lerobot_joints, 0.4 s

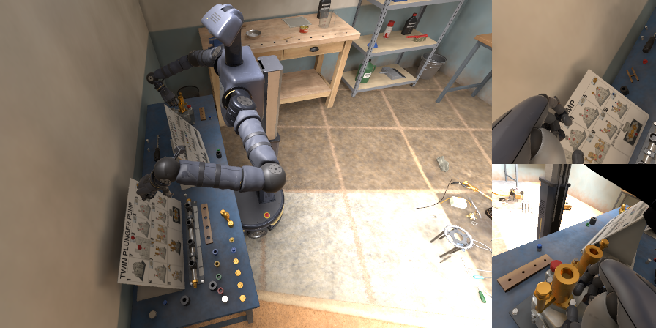R joints 51 59 -65 62 108 -105 -105, 394 -438 894, -35 -9 -93, -39 92 5, 6, tips 18 32 107, 18 62 108, 7 43 74, -10 40 66, -21 40 59. L joints 111 100 -94 109 104 -71 -19, 419 460 1153, 0 0 -100, -88 48 0, 23, tips 17 -21 106, 16 -73 108, 6 -44 74, -10 -40 66, -21 -39 60. Torso joints 772. Base. Camera 184 968 1860, -10 -63 -77, -98 21 -4
{"right_j1.pos": 50.8, "right_j2.pos": 58.8, "right_j3.pos": -65.1, "right_j4.pos": 62.5, "right_j5.pos": 107.7, "right_j6.pos": -105.4, "right_j7.pos": -105.5, "right_grip.pos": 6, "right_thumb_x.pos": 17.7, "right_thumb_y.pos": 31.6, "right_thumb_z.pos": 106.8, "right_index_x.pos": 17.7, "right_index_y.pos": 62.5, "right_index_z.pos": 108.0, "right_middle_x.pos": 6.7, "right_middle_y.pos": 43.0, "right_middle_z.pos": 73.7, "right_ring_x.pos": -9.9, "right_ring_y.pos": 39.9, "right_ring_z.pos": 65.8, "right_little_x.pos": -21.1, "right_little_y.pos": 39.6, "right_little_z.pos": 59.3, "left_j1.pos": 110.8, "left_j2.pos": 99.6, "left_j3.pos": -94.1, "left_j4.pos": 108.9, "left_j5.pos": 103.9, "left_j6.pos": -71.3, "left_j7.pos": -18.9, "left_grip.pos": 24, "left_thumb_x.pos": 16.8, "left_thumb_y.pos": -20.6, "left_thumb_z.pos": 106.3, "left_index_x.pos": 16.4, "left_index_y.pos": -73.2, "left_index_z.pos": 107.9, "left_middle_x.pos": 6.4, "left_middle_y.pos": -43.7, "left_middle_z.pos": 73.8, "left_ring_x.pos": -9.8, "left_ring_y.pos": -40.4, "left_ring_z.pos": 66.0, "left_little_x.pos": -21.1, "left_little_y.pos": -38.8, "left_little_z.pos": 59.9, "t1.pos": 772.2, "forward.pos": 0.0, "left.pos": 0.0, "turn_left.pos": 0.0}

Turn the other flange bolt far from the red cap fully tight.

{"right_j1.pos": 52.1, "right_j2.pos": 56.8, "right_j3.pos": -66.7, "right_j4.pos": 63.3, "right_j5.pos": 102.8, "right_j6.pos": -108.5, "right_j7.pos": -111.4, "right_grip.pos": 6, "right_thumb_x.pos": 17.8, "right_thumb_y.pos": 31.8, "right_thumb_z.pos": 106.8, "right_index_x.pos": 17.5, "right_index_y.pos": 62.5, "right_index_z.pos": 107.9, "right_middle_x.pos": 6.7, "right_middle_y.pos": 43.0, "right_middle_z.pos": 73.8, "right_ring_x.pos": -9.9, "right_ring_y.pos": 39.8, "right_ring_z.pos": 65.8, "right_little_x.pos": -20.8, "right_little_y.pos": 39.5, "right_little_z.pos": 59.3, "left_j1.pos": 110.9, "left_j2.pos": 99.6, "left_j3.pos": -94.1, "left_j4.pos": 108.9, "left_j5.pos": 104.0, "left_j6.pos": -71.3, "left_j7.pos": -18.9, "left_grip.pos": 24, "left_thumb_x.pos": 16.9, "left_thumb_y.pos": -20.7, "left_thumb_z.pos": 106.3, "left_index_x.pos": 16.3, "left_index_y.pos": -72.7, "left_index_z.pos": 107.6, "left_middle_x.pos": 6.4, "left_middle_y.pos": -43.7, "left_middle_z.pos": 73.8, "left_ring_x.pos": -9.8, "left_ring_y.pos": -40.4, "left_ring_z.pos": 65.7, "left_little_x.pos": -20.9, "left_little_y.pos": -38.7, "left_little_z.pos": 59.9, "t1.pos": 772.2, "forward.pos": 0.2, "left.pos": 0.0, "turn_left.pos": 0.0}
